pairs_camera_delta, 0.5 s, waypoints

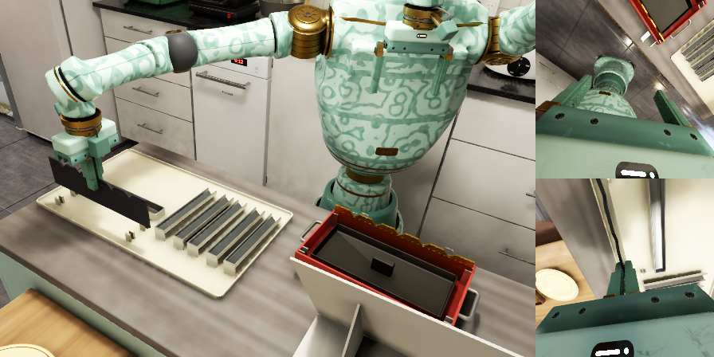R -348 7 855, -5 83 56, 51 -46 73, 4. L 272 -182 841, -4 83 56, -100 -4 -2, 110. Base. Camera 617, 4 -83 -56

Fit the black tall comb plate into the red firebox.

R: position x=+187 y=+31 z=-62 rotation rx=+0.0 ry=+1.1 rz=+0.2 grip=-4 | L: position x=+1 y=+0 z=+0 rotation rx=+0.0 ry=-0.1 rz=+0.1 | base forward=+0 left=+0 turn_left=+0.0
